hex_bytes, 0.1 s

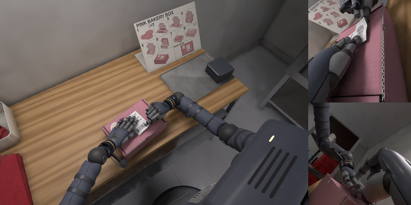R -32 818 401, -72 37 -58, -23 -92 -31, 12, tips 11 24 125, 16 59 125, 6 44 67, -10 41 59, -22 41 54. L -136 895 357, 13 95 27, -43 30 -85, 32, tips 56 -103 76, 28 -145 95, 6 -156 99, -16 -146 96, -40 -122 86. Base. Camera 1728, 0 84 54, 100 0 0

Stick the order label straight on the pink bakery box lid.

83D7EF7D0800800800FFF80C8157F78008008008008008008008008008067F4810800800800800800800D2880080080080080080080080D80F7F780980E800800800800800800
